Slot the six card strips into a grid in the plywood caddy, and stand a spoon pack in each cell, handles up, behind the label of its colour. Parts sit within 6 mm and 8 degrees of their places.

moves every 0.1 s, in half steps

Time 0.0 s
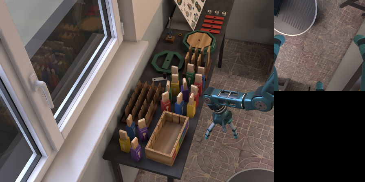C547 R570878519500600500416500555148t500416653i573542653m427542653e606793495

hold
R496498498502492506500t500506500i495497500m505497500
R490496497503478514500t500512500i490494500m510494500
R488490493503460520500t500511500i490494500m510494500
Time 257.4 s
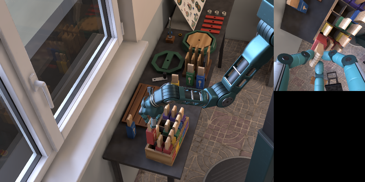C547 R484814490491600504590510458016t500480653i512507651m487507651e561787499

R502506504i494488494m502491497
R502512502498500498500t500517491i494488494m501491497
R502520502i494488494m501491497
R500526500i494489495m501491497
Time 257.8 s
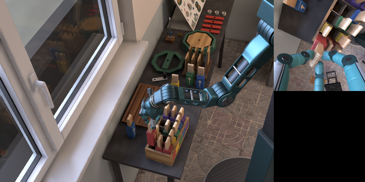C547 R484817490493600503590508458016t500480652i512507651m487508650e562787500

R500526500i494489495m502491498
R500520500i494489495m502491498
R500512500i494489495m502491498
Ri494489495m502491497
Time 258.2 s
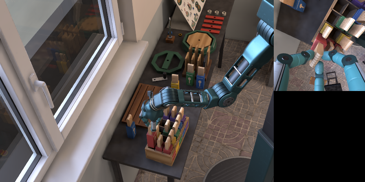C547 R484821490493600503590508458016t500480652i512507651m487507651e563788500

Ri494489495m502490497
R500500500i494489495m502490497
Ri494489495m502491497
Ri494489495m502491497
R502500500i494489495m502491497
R502502498i494489495m502491497
R502506498i494489495m502491497
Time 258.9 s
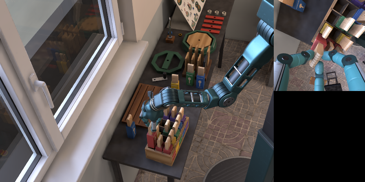C547 R484821490493600503590508458016t500480652i512507651m487507650e563788500

R502510498i494489495m502491497
R502512500i494489495m502491497
R500510500i494489495m502491497
R500506500i494489495m502491497
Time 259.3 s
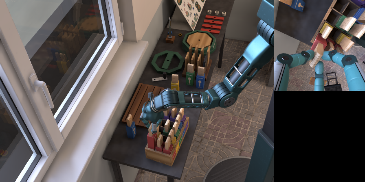C547 R484824490493600503590508458016t500480652i512507651m487507650e564789501

Ri494489495m502491497
Ri494489495m502491497
Ri494489495m502491497
R500502500i494489495m502491497
R500512500i494489495m502491497
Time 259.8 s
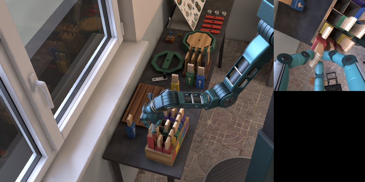C547 R484824490493600503590508458016t500480652i512507651m487507650e564789501

R500524502i494489495m502491497
R500540502i494489495m502491497
R500552502498502500500i494489495m502491497
R500558500i494489495m501491497
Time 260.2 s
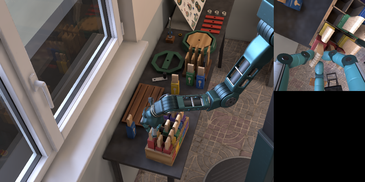C547 R484833490493600502590507457016t500480652i512507651m487507650e566790501

R500554500i494489495m502491497
R500542500500500500500i494489495m502490498
R500524500i494488495m502490498
R500510502i494488495m502490497
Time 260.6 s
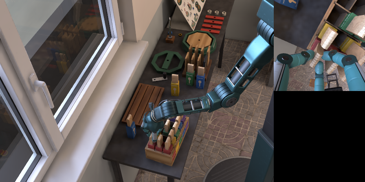C547 R484841490493600502590507457016t500480652i512507651m487507651e566790502

Ri494488495m502490497
Ri494488495m502490497
Ri494488495m501490497
Rt500513494i495493496m502495498
Rt500504498i498497499m500498499
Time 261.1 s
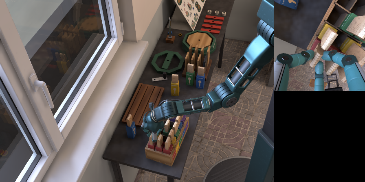C547 R484841490493600502590507457016t500480652i512507651m487508650e567790502

R500498500t500499500i501500500m499500500
Rt500499500i501501500m499501500
Rt500499500i502501500m498501500
Rt500499499i502501500m498501500
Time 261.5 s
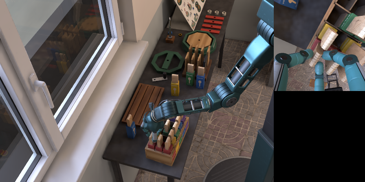C547 R484841490493600502590507457021t500476653i514508652m485508650e567790502

Rt500496499i507504500m494504500
Rt500490499i512507500m489506501
Rt500493500i511506501m490506502
Rt500497501
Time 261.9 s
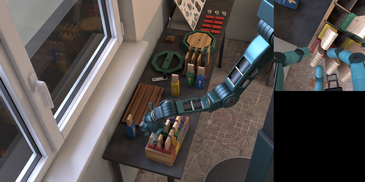C547 R484841490493600502590507457042t500468652i524514652m476514652e567790502

R500496500
R500482500t500501500
R502466504
R516460535500508498500
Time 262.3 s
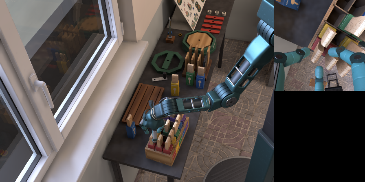C547 R484836491493600502590507457044t500469652i526515652m474515652e566790502

R534466568500516498500
R546480593500524498500
R552492605500532498500
R555498614502538498500
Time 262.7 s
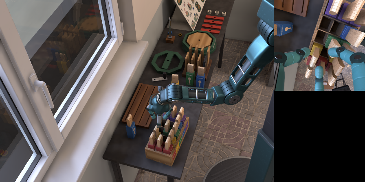C547 R494832511494600503580506440044t500469652i526515652m474515652e573794508

R555500616502542498500
R554502609502544498500
R550502603502546498500
R548500599502546498500
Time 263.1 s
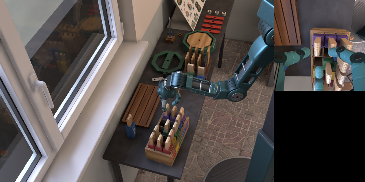C547 R505833533496600505557506418044t500469652i526515652m474515652e579797515

R548500603502548498500
R552500609502550500500
R557500616502554500500
R559500620502556498500
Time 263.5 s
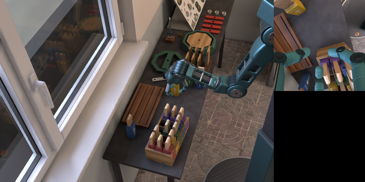C547 R516833556498600506523506403044t500469652i526515652m474515652e582798520

R557500622502558498500
R557500620504556498500
R557500620504552500500
R557500620504548500500
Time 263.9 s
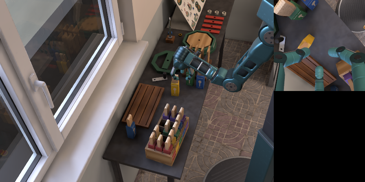C547 R528833581501600507484507402044t500469652i526515652m474515652e581797529

R557500620504544500500
R553500613502538498500
R548502603502530498500
R534514572502520498500
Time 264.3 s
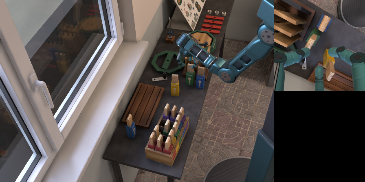C547 R539833604504600507460508409044t500469652i526515652m474515652e578793540

R520526541504512500500
R509520515
hold
R500500500
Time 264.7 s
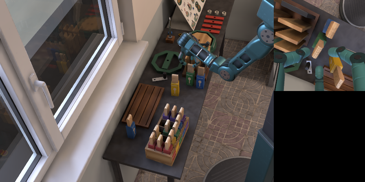C547 R541837607504600509457509410044t500469652i526515652m474515652e579792542

R498500500500500500500
hold
R500502500t500502500i498499500m502499500
R500512500500498500500t500504500i496498500m504498500
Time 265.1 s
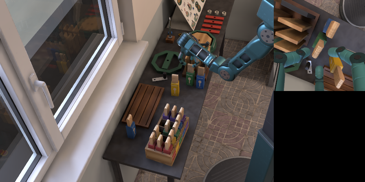C547 R541837607504600508457509410042t500470652i525514652m475515652e579792542

R502522502t500504500
R502530502500498500500t500504500i496498500m504498500
R502532502500498500500t500504500i496498500m504498500
R500526500t500504500i496498500m504498500
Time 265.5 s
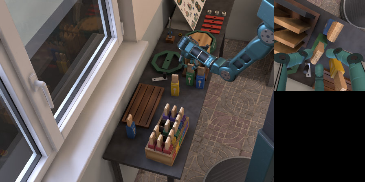C547 R541842608504600508458509410032t500475652i521512652m479512652e579793542

R500516500t500504500i496498500m504498500
Rt500504500i496498500m504498500
Rt500504500i496498500m504498500
R500500500t500499500i496497500m504497500
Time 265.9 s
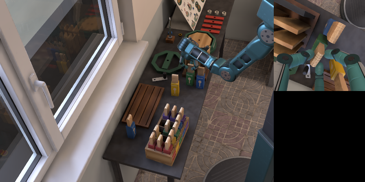C547 R541844608504600508458509410023t500479653i517510653m483510653e579793542

Rt500503499i496498498m504498498
Rt500509496i491495495m509495495
Rt500515494i487492492m513492492
Rt500514494i488492493m512492493
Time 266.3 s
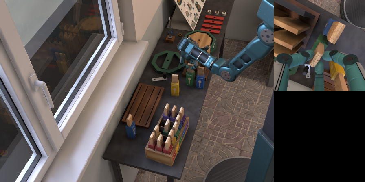C547 R541845608504600508458509410016t500479652i512507651m488507650e579793542

Ri487493493m513493493
hold
hold
R494476500500498500500
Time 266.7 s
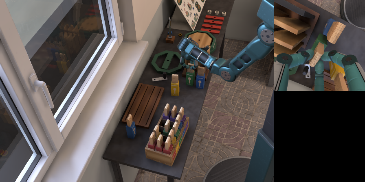C547 R541844608504600508458509410014t500479653i511506650m489506650e579793542

R482450501502496502500
R450430499504488504500
R422426493504480508500
R403420488503474510500
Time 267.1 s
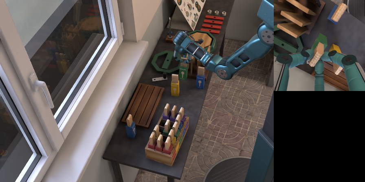C547 R529830607498599511467510406014t500479653i511506650m489506650e575790543

R395422482503472510500
R396424472504472508500
R398426460502470506500
R405432440500468504500
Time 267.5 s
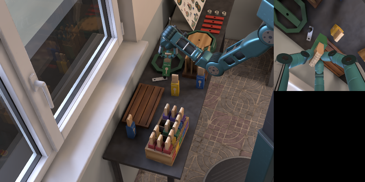C547 R507814600491599512488511401014t500479653i510506650m490506650e564784544

R414444423498468502500
R432462402494466498500
R449476385492464494500
R461488375493462490500
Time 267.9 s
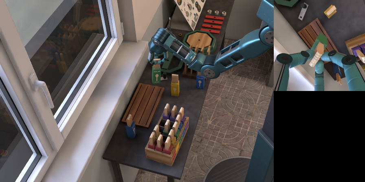C547 R494807579492599506513507401014t500479653i510506650m490506650e556781537

R468492372493458490500
R470492372495452488500
R472492370497446488500
R478494370500442492500
